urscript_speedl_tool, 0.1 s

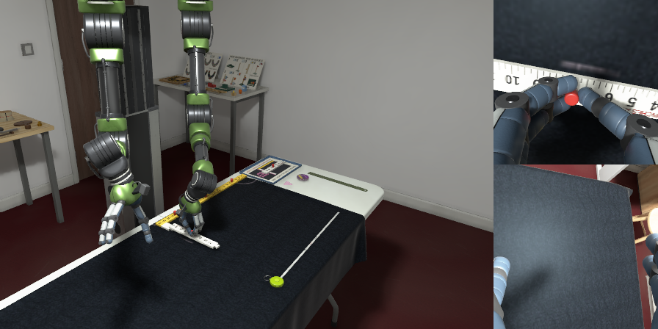R -286 594 867, 15 79 -60, -51 -46 -73, 126, tips 0 -75 146, 12 74 147, -12 74 147. L -186 859 1315, 4 100 -3, -87 5 50, 2, tips 0 10 146, 12 -7 147, -12 -11 148. Base. Camera 903, 1 40 92, 100 -3 0

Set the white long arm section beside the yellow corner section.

speedl(in_tool([0.000, 0.000, 0.000, 0.00, 0.00, 0.00]), a=5) # right
rq_move(0) # right
set_thumb([0.000, 0.000, 0.000]) # right
set_index([0.000, 0.000, 0.000]) # right
set_middle([0.000, 0.000, 0.000]) # right
speedl(in_tool([0.005, -0.005, 0.010, -0.01, -0.05, 0.00]), a=5) # left
rq_move(255) # left
set_thumb([0.000, 0.000, 0.000]) # left
set_index([0.000, 0.000, 0.000]) # left
set_middle([0.000, 0.000, 0.000]) # left
set_base([0.000, 0.000, 0.00])
